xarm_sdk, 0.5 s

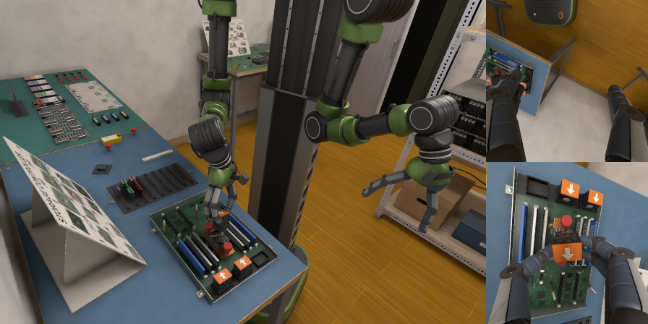R 419 31 114, 37 24 -90, 93 -11 36, 33, tips 0 -25 144, 12 26 146, -12 25 146. L 256 425 228, 19 -26 -95, 5 97 -25, 126, tips 0 75 145, 12 -74 147, -12 -74 146. Base. Camera 919 346 702, -73 -38 -57, -51 86 7
right.set_servo_cartesian([419.0, 30.6, 114.1, 158.4, -15.2, 89.4])
right.set_gripper_position(223)
right.move_thumb(0.0, -24.8, 144.2)
right.move_index(11.5, 25.5, 146.2)
right.move_middle(-11.5, 25.2, 146.3)
left.set_servo_cartesian([256.4, 425.4, 228.4, -165.0, 11.0, -179.9])
left.set_gripper_position(850)
left.move_thumb(0.0, 74.7, 145.3)
left.move_index(11.5, -74.1, 146.5)
left.move_middle(-11.5, -73.8, 146.4)
base.move(0.0, 0.0, 0.0)

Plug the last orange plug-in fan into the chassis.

right.set_servo_cartesian([411.4, 148.1, 100.1, 176.0, -6.1, 73.5])
right.set_gripper_position(125)
right.move_thumb(0.0, 8.2, 128.2)
right.move_index(11.5, -3.4, 134.3)
right.move_middle(-11.5, -4.7, 134.4)
left.set_servo_cartesian([256.8, 426.0, 228.2, -165.0, 11.1, -179.9])
left.move_thumb(0.0, 74.1, 145.6)
left.move_index(11.5, -74.1, 146.3)
left.move_middle(-11.5, -73.7, 146.4)
base.move(-0.1, 0.0, 0.0)
